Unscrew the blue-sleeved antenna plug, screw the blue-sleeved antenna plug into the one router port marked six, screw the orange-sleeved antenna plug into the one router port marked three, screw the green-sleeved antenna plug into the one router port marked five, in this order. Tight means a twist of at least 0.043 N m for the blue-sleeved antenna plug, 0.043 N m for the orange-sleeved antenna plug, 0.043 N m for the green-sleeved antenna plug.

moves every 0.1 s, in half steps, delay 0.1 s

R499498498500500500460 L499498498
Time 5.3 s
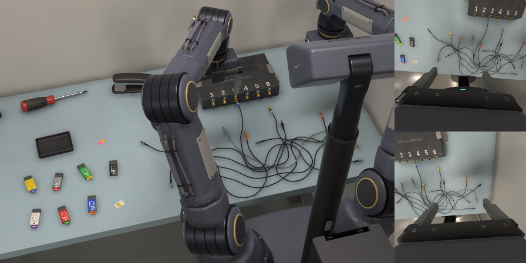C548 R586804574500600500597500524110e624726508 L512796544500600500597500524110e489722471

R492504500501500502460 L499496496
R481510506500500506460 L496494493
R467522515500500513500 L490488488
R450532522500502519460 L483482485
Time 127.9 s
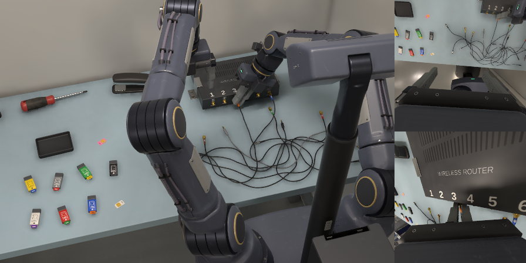C548 R530854593452587488584550521007e600762547 L495776530500600500597500524110e484721452

R502498499501500497510
R502498499501500496509
R502498499503500484500
R504498499508500472500
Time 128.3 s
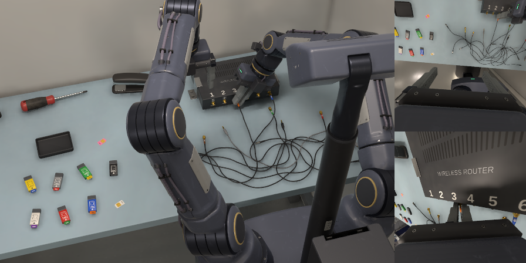C548 R530854593454588488586547521010e597761546 L495776530500600500597500524110e484721452

R501498497510500465500
R501500497509500463500
R501500497511500461500
R501500497510500459500
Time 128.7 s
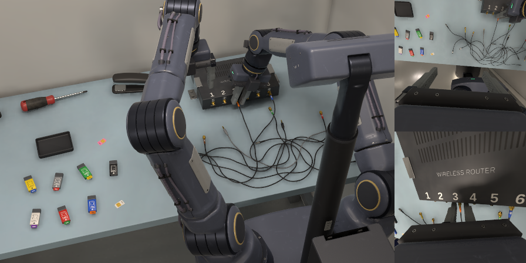C548 R531854593477597494594524523016e583758541 L495776530500600500597500524110e484721452

R502498499510500459500
R504500499510500459500
R504498499511500461500
R503498497511500461500
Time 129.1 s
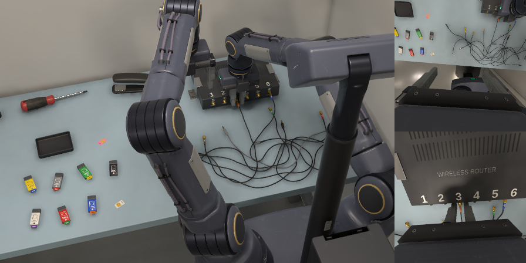C548 R531854593506600501597494524016e569761536 L495776530500600500597500524110e484721452

R504498499511500461500
R504500499510500459500
R504500499510500459500
R501498497509500463484
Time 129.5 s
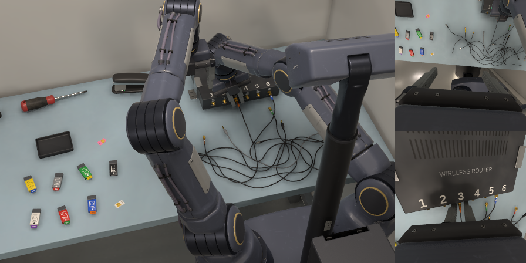C548 R531854593534594508591465522016e556770531 L495776530500600500597500524110e484721452

R501498497507500475500
hold
R504500499497500511500
R502500499493498530500
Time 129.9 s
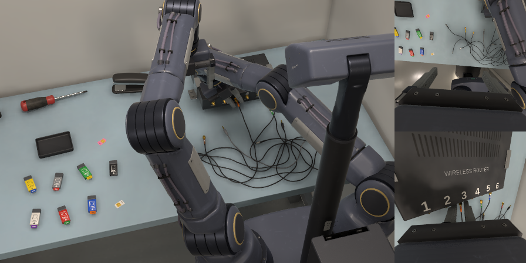C548 R531854593547587512585451521009e553774530 L495776530500600500597500524110e484720452

R502500499489498539500
R501500497490500541500
R501500497489500539500
R501498497489500539500
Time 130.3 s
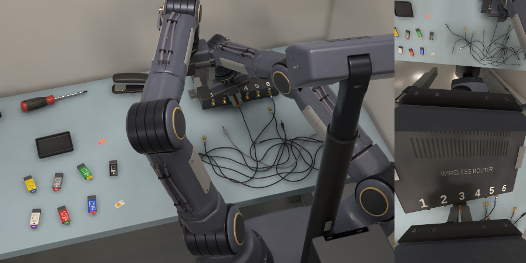C548 R531854593521598506595478524007e565763534 L495776529500600500597500524110e484721452

R501498497490500541500
R501498497490500541500
R501498497491500538500
R501498497491500538500
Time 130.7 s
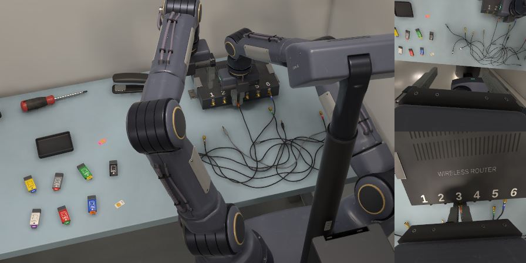C548 R531854593492600498597508524007e579758539 L495776530500600500597500524110e484721452

R501498497489500539500
R502498499489500537500
R502498499489500539500
R502498499492500536500
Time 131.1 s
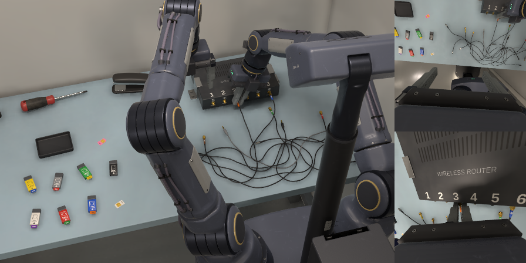C548 R530854593464593491590537523007e594760545 L495776530500600500597500524110e484721452

R502498499496500522500
hold
R502498499500500500500
hold
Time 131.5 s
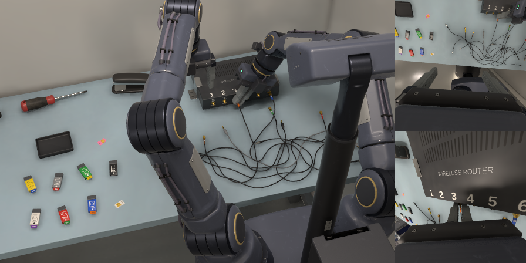C548 R530854593452587488584550521007e600762547 L495776530500600500597500524110e484721452

R502498499500500500510
R502498499499500498509
R502498499501500496500
R502498499503500484500
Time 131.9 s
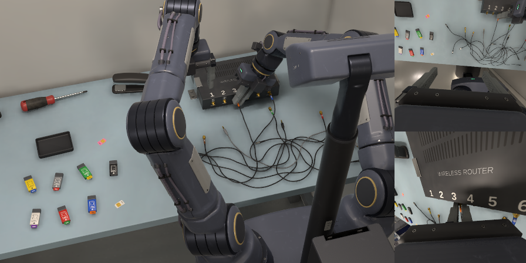C548 R530854593453587488585549521007e599762546 L495776530500600500597500524110e484721452

R504500499508500472500
R501500496509500463500
R501498497511500461500
R501498497511500461500
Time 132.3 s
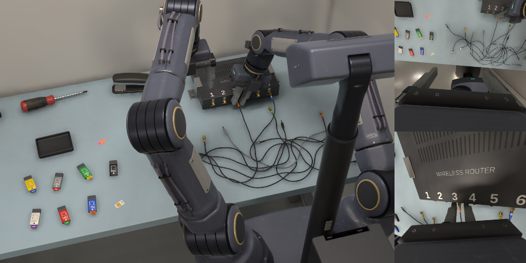C548 R531854593474596493594527523016e587758542 L495776530500600500597500524110e484721452

R502498499511500461500
R502500499511500461500
R502500499511500461500
R503498497510500459500
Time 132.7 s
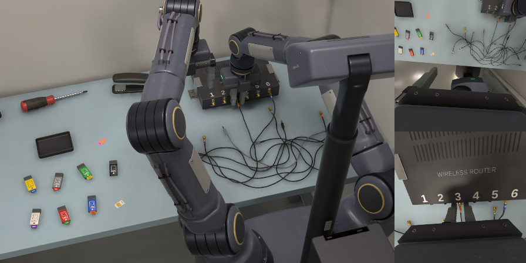C548 R531854593502600501597498524016e572760537 L495776530500600500597500524110e484721452

R504498499510500459500
R504498499511500461500
R504500499511500461500
R504498499511500461500
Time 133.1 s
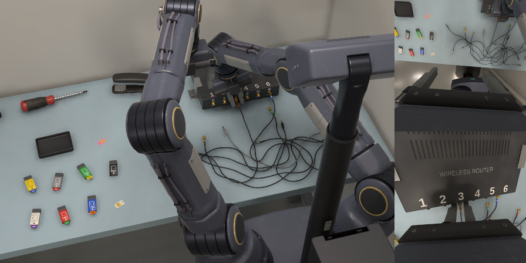C548 R531854593530595508592469523016e559767532 L495776530500600500597500524110e484721452

R503500497509500463484
R501498497507500475500
hold
R502498499497500511500
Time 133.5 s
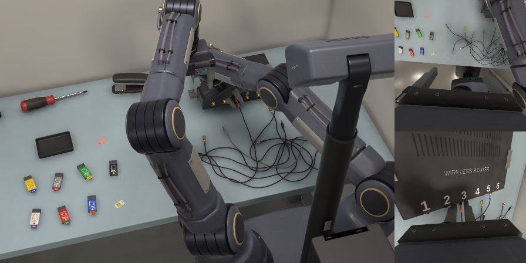C548 R531854593547587512585451521008e552775530 L494776530500600500597500524110e484721452

R502500499493500530500
R502500499489500539500
R502500499489500539500
R501500497489500539500
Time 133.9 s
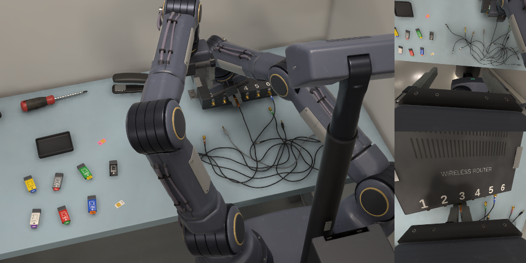C548 R531854593524597506594475523007e561765533 L495776529500600500597500524110e484720452

R501500497491500538500
R501500497490500541500
R501500497489500539500
R501500497489500539500
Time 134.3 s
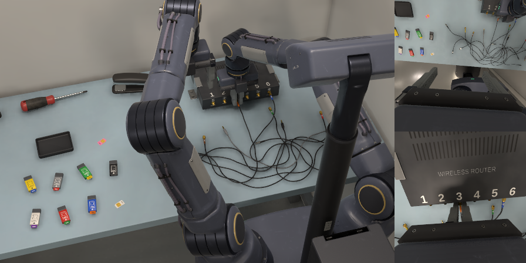C548 R531854593495600499597505524007e575759538 L495776530500600500597500524110e484721452

R501500497491500538500
R501498497491500538500
R501498497489500539500
R501498497489498537500
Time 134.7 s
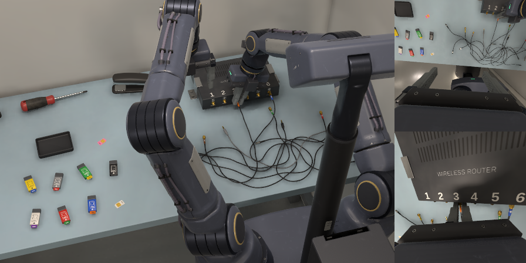C548 R530854593467594492591533523007e590759543 L495776530500600500597500524110e484721452

R502498499491500537500
R502498499495500523500
hold
hold
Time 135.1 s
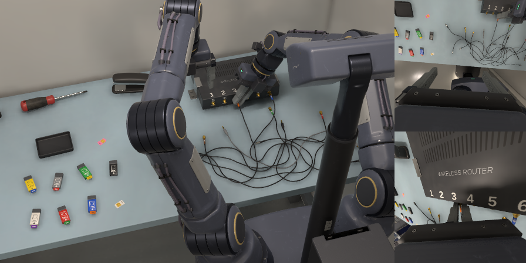C548 R530854593452587488584550521007e600762547 L495776530500600500597500524110e484721452

R502498499
hold
R502498499500500500510
R502498499501500497509
R502500499502500493500
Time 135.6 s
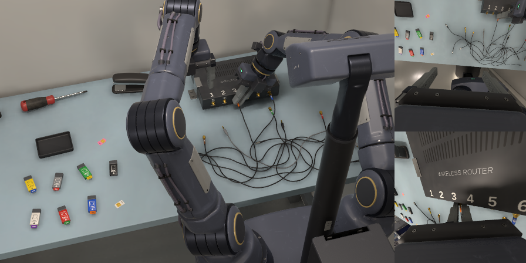C548 R530854593452587488584549521007e599762547 L495776530500600500597500524110e484721452

R502500499507500481500
R502500499509500470500
R499498496509500463500
R501498497509500462500
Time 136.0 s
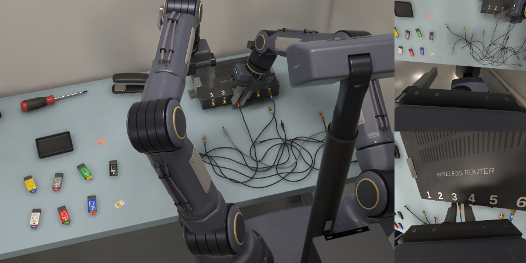C548 R530854593469595492592532523016e590759543 L495776530500600500597500524110e484721452

R503498497510500459500
R504498499510500459500
R501500497511500461500
R504500499511500461500
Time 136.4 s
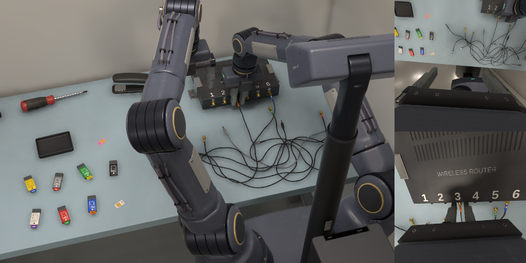C548 R531854593497600499597503524016e575759538 L495776530500600500597500524110e484721452

R504498499511500461500
R504498499511500461500
R501498497511500461500
R501500497510500459500
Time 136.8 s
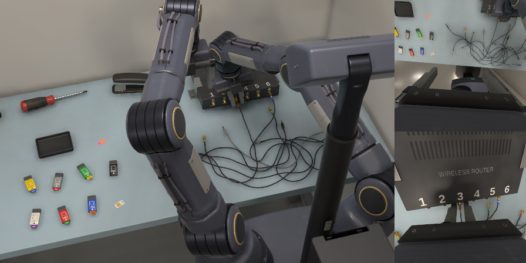C548 R531854593525597506594474523016e561765533 L495776530500600500597500524110e484721452

R504500499510500459500
R504500499508500466484
R504498499506500479500
R504498499501500497500
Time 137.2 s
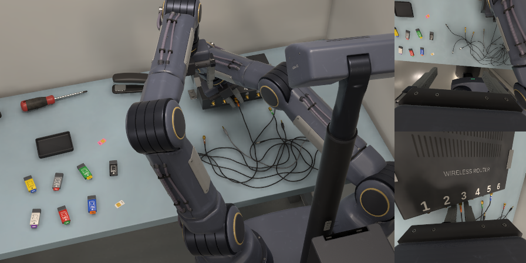C548 R531854593547587512585451521016e552776530 L494776530500600500597500524110e484721452

R502498499495500518500
R501500497491500532500
R501498497489500539500
R501498497490500541500
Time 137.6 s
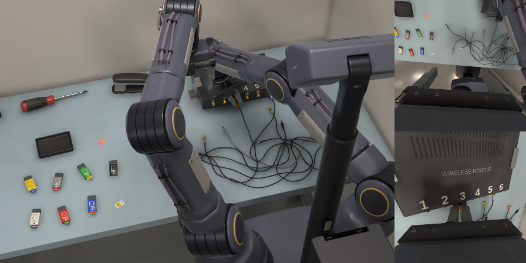C548 R531854593530595507592469523007e559768532 L495776529500600500597500524110e484720452

R501498497490500541500
R501498497489500539500
R501498497489500539500
R501498497491500538500
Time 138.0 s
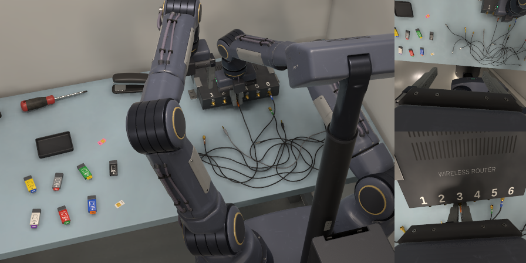C548 R531854593501600500597499524007e573760537 L495776530500600500597500524110e484721452

R501498497491500538500
R501498497489500539500
R501498497489500539500
R501498497489500539500
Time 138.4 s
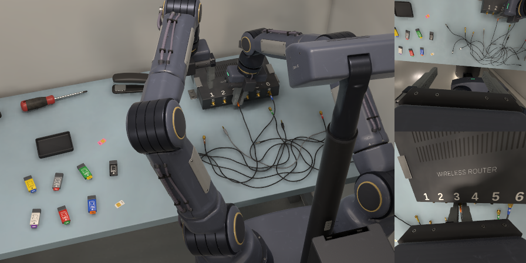C548 R530854593472596493593529523007e588758542 L495776530500600500597500524110e484721452

R502498499491500538500
R502496499491500532500
R502496499495500518500
hold
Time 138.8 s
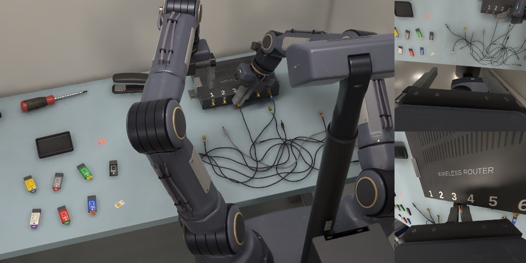C548 R530854593452587488584550521007e599762547 L495776530500600500597500524110e484721452

hold
hold
R502498499499500498510
R502498499501500496509
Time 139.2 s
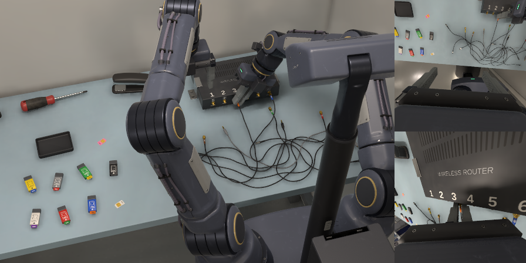C548 R530854593452587488584549521007e599762547 L495776530500600500597500524110e484721452

R504498499505500484500
R504498499508500472500
R504498499510500465500
R501500497509500462500
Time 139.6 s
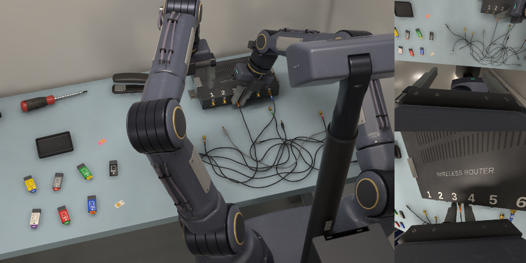C548 R531854593467594492591534523016e591759543 L495776530500600500597500524110e484720452

R501500497510500459500
R501500497511500461500
R501498497511500461500
R504498499511500461500
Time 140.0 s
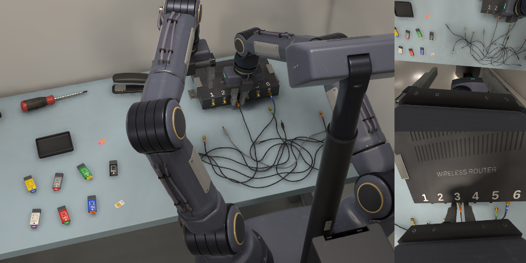C548 R531854593495600499597505524016e576759538 L495776530500600500597500524110e484721452

R504500499510500459500
R504500499510500459500
R502498499511500461500
R502498499511500461500
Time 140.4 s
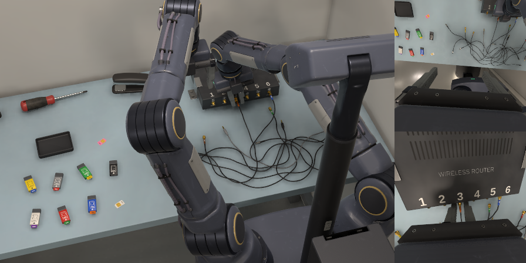C548 R531854593524597506594476523016e562765533 L495776530500600500597500524110e484721452

R504498499509500462500
R503500497509500462484
R503500497507500475500
hold
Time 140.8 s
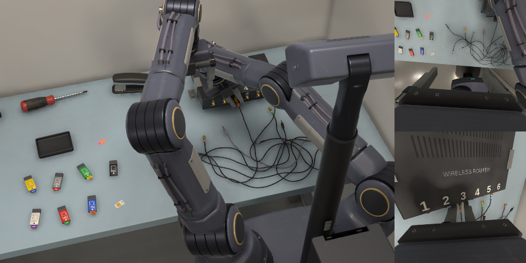C548 R531854593547588511585452521015e552776530 L494776530500600500597500524110e484721452

R504498499497500511500
R502498499493498530500
R501498497489500539500
R501498497490500541500
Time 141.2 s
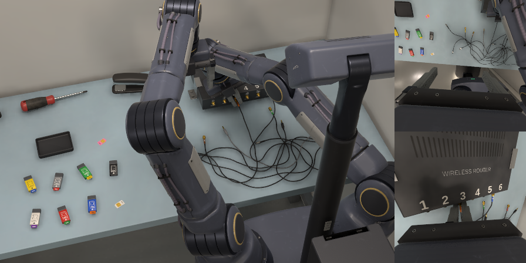C548 R531854593532595508592467523007e558768532 L495776529500600500597500524110e484720452

R501498497489500539500
R501498497491500538500
R501498497491500538500
R499498498489500539500
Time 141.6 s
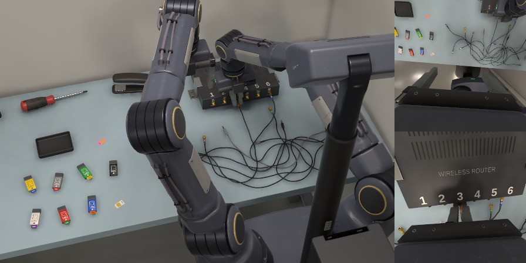C548 R531854593503600501597497524007e571760536 L495776530500600500597500524110e484721452

R501498497489500539500
R502498499491500538500
R502498499491500538500
R502498499489500539500
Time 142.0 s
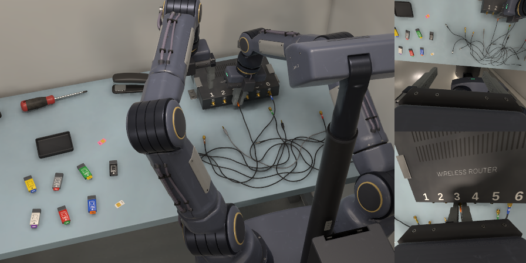C548 R530854593475597494594526523007e586758542 L495776530500600500597500524110e484721452

R502496499491500538500
R502496499492500536500
R502496499495500523500
hold
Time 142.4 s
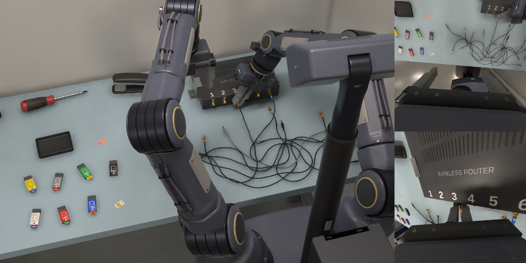C548 R530854593452587488584550521007e599762547 L495776530500600500597500524110e484721452

hold
hold
R502498499501500497510
R502498499501500496509
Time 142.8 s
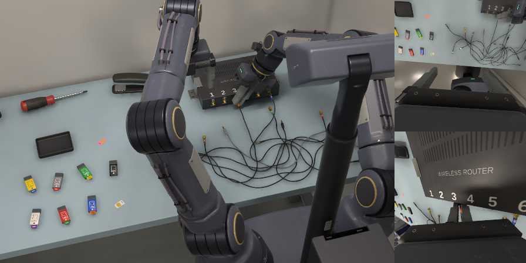C548 R530854593452587488585549521007e599762546 L495776530500600500597500524110e484721452

R502498499503500484500
R503498497506500473500
R501500496510500465500
R502500499511500461500
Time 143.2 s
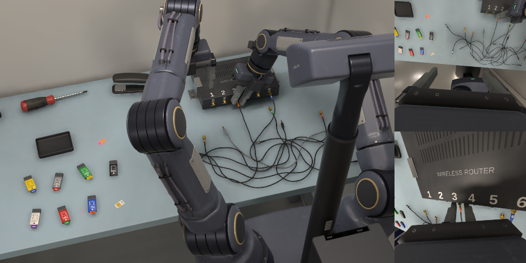C548 R531854593467594492591534523016e591759543 L495776530500600500597500524110e484720452

R502500499511500461500
R502498499511500461500
R503498497511500461500
R504498499511500461500
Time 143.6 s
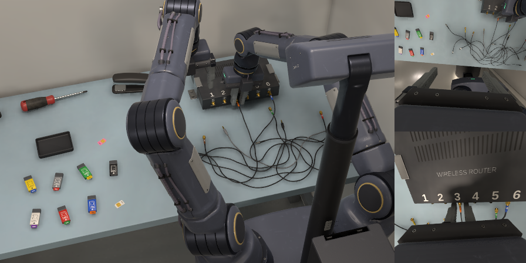C548 R531854593495600499597506524016e576759538 L495776530500600500597500524110e484721452

R503500497510500459500
R502500499510500459500
R502498499511500461500
R504498499511500461500
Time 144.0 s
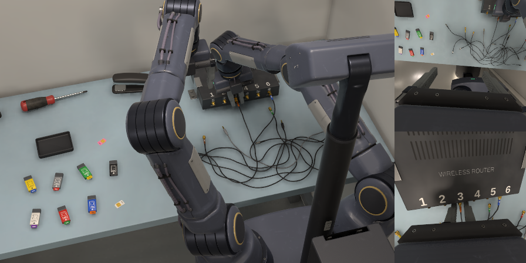C548 R531854593523597506594476523016e562765533 L495776530500600500597500524110e484721452

R503498497511500461500
R504500499509500463484
R504500499507500475500
hold
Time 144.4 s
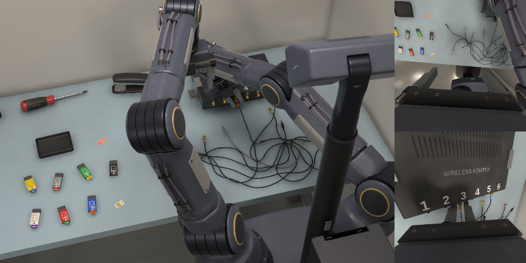C548 R531854593547588512585452521016e552775530 L494776530500600500597500524110e484721452

R501498497497500511500
R501498497493498530500
R501498497489500539500
R501498497489500539500
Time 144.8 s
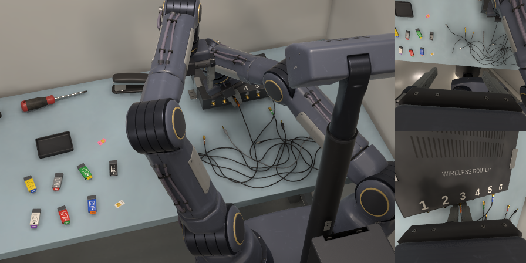C548 R531854593532594508592467523007e558768532 L495776529500600500597500524110e484720452

R501498497490500541500
R501498497490500541500
R501498497489500539500
R501496497489500537500
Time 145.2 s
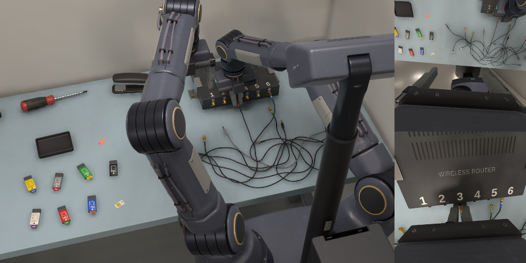C548 R531854593503600501597497524007e572760537 L495776530500600500597500524110e484721452

R501496497491500537500
R501496497491500538500
R501496497490500541500
R501496497489500539500
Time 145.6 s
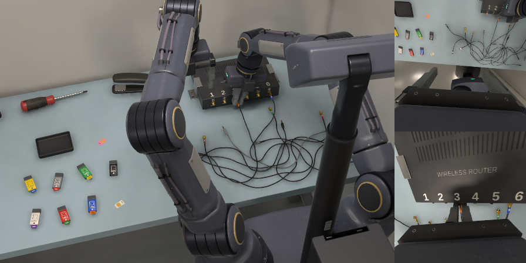C548 R530854593474596494594526523007e586758542 L495776530500600500597500524110e484721452

R501496497489500539500
R502496499491500537500
R502496499495500523500
hold
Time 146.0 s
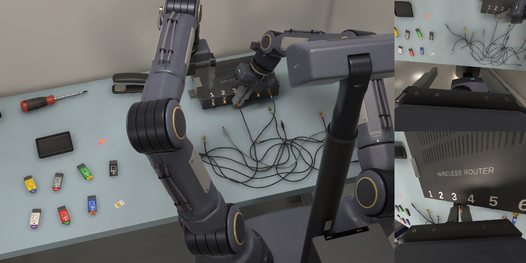C548 R530854593452587488584549521007e599762546 L495776530500600500597500524110e484721452

hold
hold
R504496499500500500510
R504498499501498496509
R504498499503498484500
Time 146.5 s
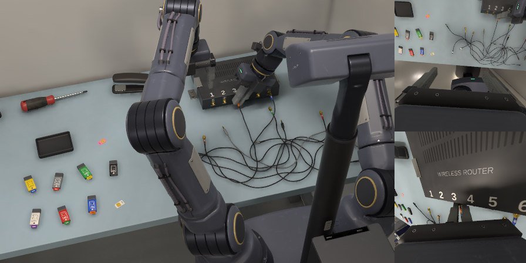C548 R530854593452587488585549521007e599762546 L495776530500600500597500524110e484721452

R504498499508500472500
R501498497510500465500
R501498497511500463500
R501500497511500461500
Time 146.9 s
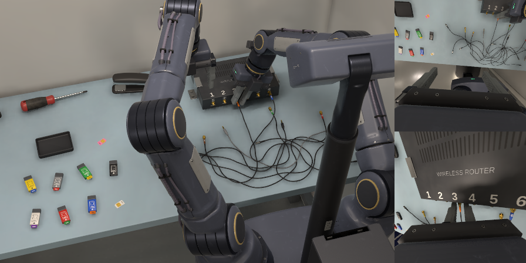C548 R531854593470595493592530523016e587758542 L495776530500600500597500524110e484721452

R502498499510500459500
R502498499508500460500
R504500499511500461500
R503500497511500461500
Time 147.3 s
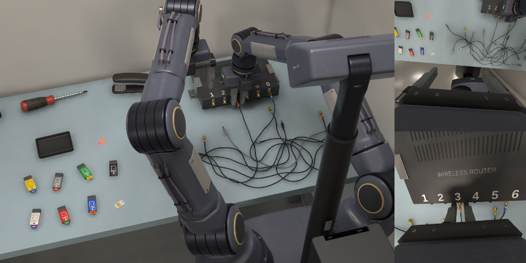C548 R531854593499600499597501524016e572760537 L495776530500600500597500524110e484721452

R503498497511500461500
R502498499511500461500
R504500499511500461500
R504500499511500461500
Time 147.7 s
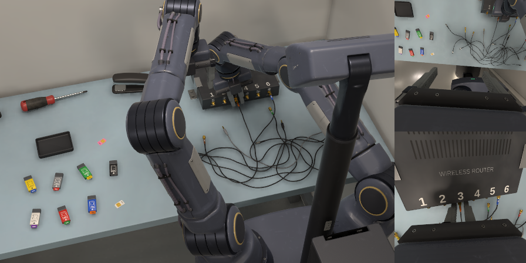C548 R531854593526596507593473523016e559767532 L495776530500600500597500524110e484721452

R503498497509500462484
R502498499506500473500
hold
R504500499497500511500
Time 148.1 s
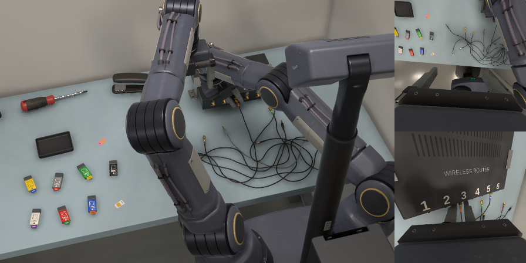C548 R531854593548587512585451521009e552776530 L494776530500600500597500524110e484721452

R501500497493500532500
R501500497489500539500
R501500497489500539500
R501500497490500541500
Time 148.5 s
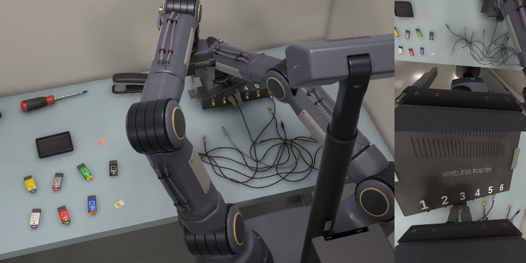C548 R531854593529596507593471524007e561766533 L495776529500600500597500524110e484720452

R501500497490500541500
R501498497489500539500
R501498497491500537500
R501498497491500537500
